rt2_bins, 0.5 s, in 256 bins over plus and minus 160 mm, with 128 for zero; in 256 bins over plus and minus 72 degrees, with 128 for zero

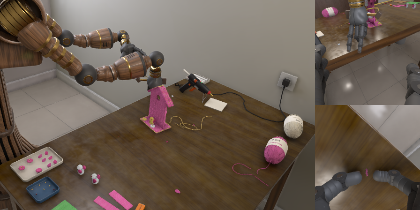R 657 -218 4, 2 -1 -100, 37 93 0, 16, tips 0 -18 129, 23 99 132, 0 16 130, -23 103 129. L 638 50 108, -3 -96 -29, -98 9 -20, 126, tips 0 76 145, 23 -74 147, 0 -74 146, -23 -74 146. Camera 69 -1421 814, 39 76 -53, 91 -40 9

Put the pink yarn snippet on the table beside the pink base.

0 128 128 126 128 128 128 242 128 132 129 128 128 128 128 124 128 128 128 128 128 128 128 128 128 128 0 128 128 128 128 128 128 128 128 128 128 128 128
